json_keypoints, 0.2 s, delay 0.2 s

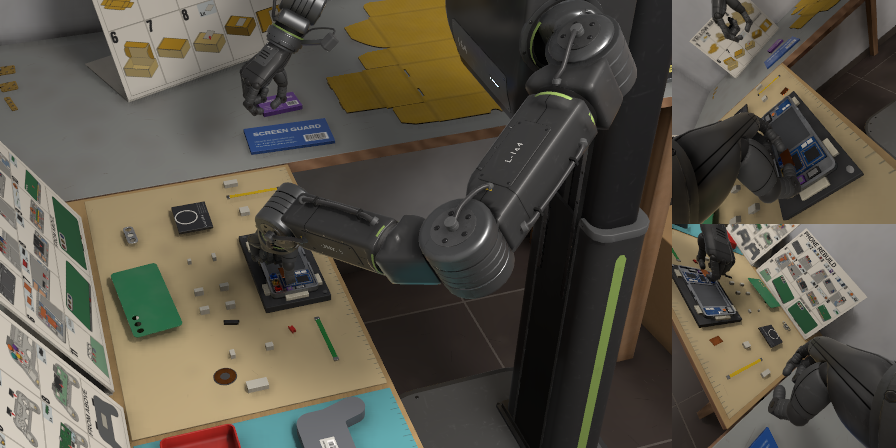R 389 -268 128, 0 0 -100, 93 36 0, 7, tips 15 25 91, 15 54 91, 6 36 62, -8 34 55, -18 33 50. L 449 46 33, -3 5 -100, -4 100 5, 10, tips 14 -22 91, 15 -54 92, 6 -37 57, -9 -34 51, -18 -34 46. Base. Camera 749 1248 1084, -24 -75 -61, -95 31 0
{"right": {"points": [389.4, -268.8, 247.7, 376.5, -273.3, 127.8, 401.9, -263.3, 127.7], "thumb": [14.8, 25.2, 90.7], "index": [14.9, 53.8, 91.5], "middle": [5.7, 36.4, 62.1], "ring": [-8.2, 33.5, 55.5], "little": [-18.2, 32.6, 49.7]}, "left": {"points": [452.7, 40.7, 153.0, 448.1, 61.3, 33.9, 449.5, 30.9, 32.5], "thumb": [14.5, -22.3, 90.9], "index": [14.9, -54.3, 91.8], "middle": [5.5, -36.5, 57.1], "ring": [-8.7, -34.5, 50.7], "little": [-18.2, -34.2, 45.5]}, "base": [0.0, 0.0, 0.000]}

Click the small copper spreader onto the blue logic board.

{"right": {"points": [389.4, -268.7, 247.8, 376.5, -273.3, 127.8, 401.9, -263.3, 127.8], "middle": [5.7, 36.4, 62.2], "ring": [-8.2, 33.4, 55.5], "little": [-17.9, 32.4, 49.0]}, "left": {"points": [450.1, 42.5, 141.9, 445.1, 58.0, 22.6, 445.5, 38.0, 21.6], "thumb": [14.3, -25.1, 89.1], "index": [15.5, -50.3, 90.3], "middle": [5.5, -36.5, 57.5], "ring": [-8.8, -34.7, 50.6], "little": [-17.8, -34.1, 45.4]}, "base": [0.0, 0.1, 0.000]}
